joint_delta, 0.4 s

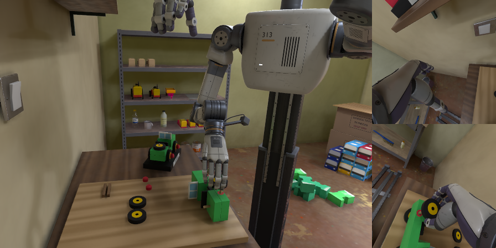R joints -2 18 -30 122 13 -73 4, 402 -67 962, 0 0 -100, 83 56 0, 53, tips 15 12 125, 21 81 126, 4 80 126, -12 73 122, -28 76 109. L joints 101 1 -71 70 59 -97 63, 620 -81 1386, 0 0 -100, -100 0 0, 96, tips 15 12 123, 21 -106 124, 4 -106 125, -13 -107 122, -28 -104 102. Torso joints 890. Base. Camera 1033 210 1351, -80 -51 -30, -55 84 3

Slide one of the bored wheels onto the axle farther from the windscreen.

R471503490515477516507485t501517498i499489499m500493499r500500500l500500500 L500500500499500501499500 B500500500
